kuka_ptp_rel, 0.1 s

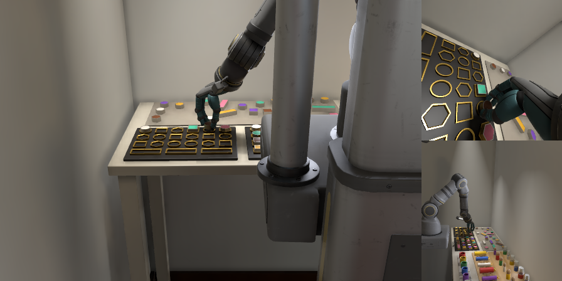R joints -5 39 40 127 41 -21 -61, 349 306 32, 0 1 -100, 67 74 1, 17, tips 13 25 105, 18 54 106, 3 54 105. Torso joints 501. Base. Camera -618 224 430, 91 7 -42, 7 -100 -2

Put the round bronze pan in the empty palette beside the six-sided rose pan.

PTP_REL {A1 0.02, A2 0.24, A3 0.00, A4 -0.03, A5 -0.22, A6 -0.17, A7 0.09}
GRIP(15.4)
SET_thumb({thumb_x 0.0, thumb_y -4.0, thumb_z 0.0})
SET_index({index_x 0.0, index_y 3.2, index_z 0.0})
SET_middle({middle_x 0.0, middle_y 2.1, middle_z 0.0})
